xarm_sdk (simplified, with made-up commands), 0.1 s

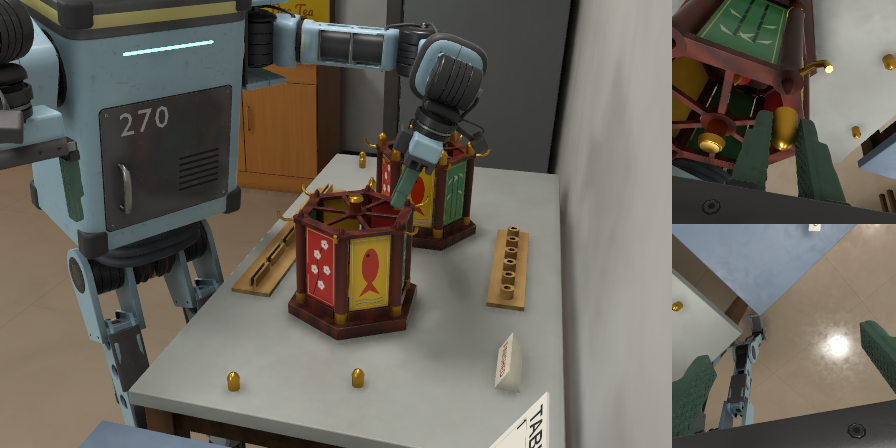R 412 -381 372, 0 0 -100, 0 -100 0, 110. L 452 204 252, -28 -23 -93, 64 -77 0, 19. Base. Camera 1151 -609 690, -66 63 -42, 69 72 0
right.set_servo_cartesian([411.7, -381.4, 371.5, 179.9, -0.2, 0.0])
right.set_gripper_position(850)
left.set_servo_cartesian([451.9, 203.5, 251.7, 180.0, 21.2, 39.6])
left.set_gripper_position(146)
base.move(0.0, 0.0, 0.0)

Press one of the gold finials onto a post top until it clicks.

right.set_servo_cartesian([411.8, -380.7, 371.5, 180.0, -0.3, -0.1])
left.set_servo_cartesian([452.3, 201.6, 239.8, 180.0, 21.7, 40.5])
left.set_gripper_position(0)
base.move(0.0, 0.2, 0.0)
